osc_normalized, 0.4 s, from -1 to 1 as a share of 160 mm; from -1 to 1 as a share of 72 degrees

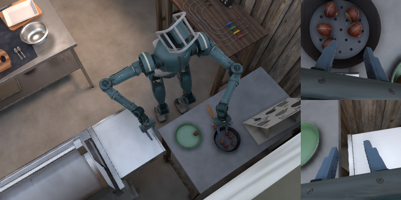R 513 -352 1018, 79 20 -58, 25 -97 -1, 46. L 655 108 988, 50 -9 -86, -12 -99 3, 49. Base. Camera 1058 -484 2849, -40 10 -91, 37 93 -6

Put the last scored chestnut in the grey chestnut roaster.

[0.000, 0.000, 0.000, 0.000, 0.000, 0.000, 0.16, -0.239, -0.560, -0.006, -0.046, -0.132, -0.269, 0.12, 0.000, 0.000, 0.000]
